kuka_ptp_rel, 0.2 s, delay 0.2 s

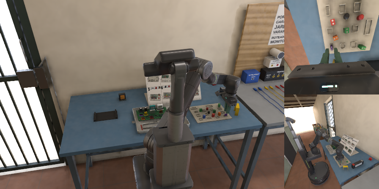R joints 54 54 59 0 67 37, 381 -549 875, 0 0 -100, 100 0 0, 16. Torso joints 410. Base. Camera -721 185 1771, 84 -12 -53, -16 -99 -3

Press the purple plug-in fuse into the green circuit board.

PTP_REL {A1 -0.06, A2 0.31, A3 0.11, A4 0.00, A5 -0.42, A6 0.06}
